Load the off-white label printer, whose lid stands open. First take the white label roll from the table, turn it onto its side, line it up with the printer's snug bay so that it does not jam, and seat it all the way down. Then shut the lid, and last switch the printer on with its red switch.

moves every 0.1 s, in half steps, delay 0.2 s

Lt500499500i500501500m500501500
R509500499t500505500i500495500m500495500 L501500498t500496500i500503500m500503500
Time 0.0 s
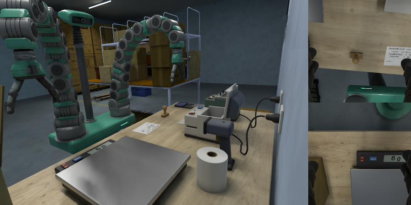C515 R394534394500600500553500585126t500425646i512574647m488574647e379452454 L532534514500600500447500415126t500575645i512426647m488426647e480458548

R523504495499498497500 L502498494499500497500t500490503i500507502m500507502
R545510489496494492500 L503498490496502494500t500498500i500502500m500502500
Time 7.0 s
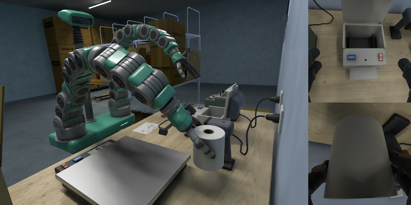C515 R534562366567574498510493599081t500451645i512548647m488548647e441497409 L544526477546576453436491423122t500570645i512431647m488431647e466459550

R486416544519498485500 L491474482496502520500
R490434564523498482500 L491474482494500519500
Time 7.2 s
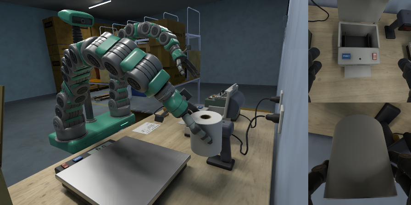C515 R532554366569572500510490599081t500451645i512548647m488548647e438493409 L543524476542577452437486423122t500570645i512431647m488431647e468458551

R496450585523498480500 L491468482494500519500
R499470594525498481500e458474526 L487472483496502520500
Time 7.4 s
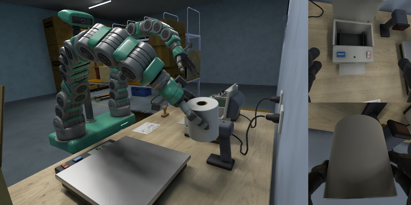C515 R530542371573568507509481598081t500450645i512548647m488548647e433489410 L542520473534580450438479424122t500570645i512431647m488431647e471458550

R500478597525496483500e460482525 L489472482494502519500
R498482596525498483500e462490521 L491476482494500519500
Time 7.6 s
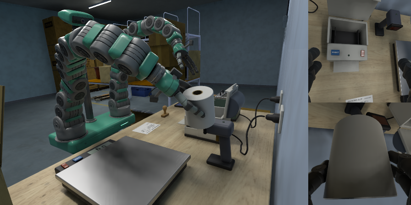C515 R530537380578561513506472596081t500450645i512548647m488548647e428486413 L541517472528581449440473425122t500570645i512431647m488431647e474457550

R500482599525498481500e460498519 L490474484494500519500
R500480599525496481500 L490472484494500519500
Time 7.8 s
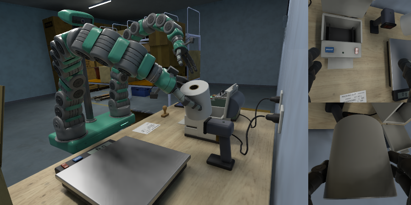C515 R530534391582555518504463593081t500450645i512548647m488548647e424484416 L539514469522582447442467426122t500570645i512431647m488431647e477457549

R500482597525496483500 L490476484494502519500
R502480597525498483500 L492478485495502515500
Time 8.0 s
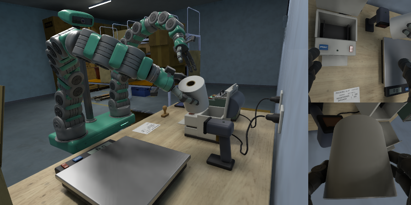C515 R530532402585547523500455589081t500450645i512548647m488548647e419483418 L538511468516582445444461426122t500570645i512431647m488431647e480457548

R500484599525496483500 L492484487498500514500
R500482599525496483500 L497484491497500510500
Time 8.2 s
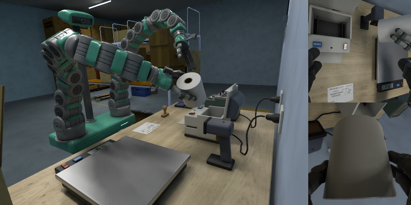C515 R531530413588538528496447585081t500450645i512548647m488548647e415485420 L537508466510582443447456428122t500570645i512431647m488431647e483458547

R500484597525496483500 L496490494498500508500
R501484582522498484500 L496492494498500506500
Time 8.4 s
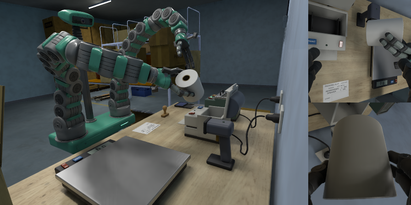C515 R531528424590529532492440579081t500450645i512548646m488548647e411488421 L536506464506581442449453428122t500570645i512431647m488431647e485459546

R500486571519498487500 L497494495499500504500
R501490549513498492500
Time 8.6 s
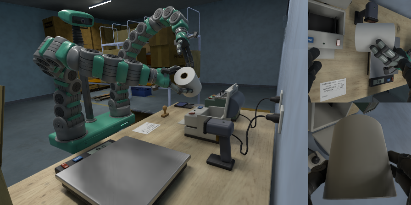C515 R531527435592520535487433573081t500450645i512548646m488548646e408493420 L535505464503581442451450428122t500570645i512431647m488431647e486459546

R500494527506498496500
R499496515503498497500
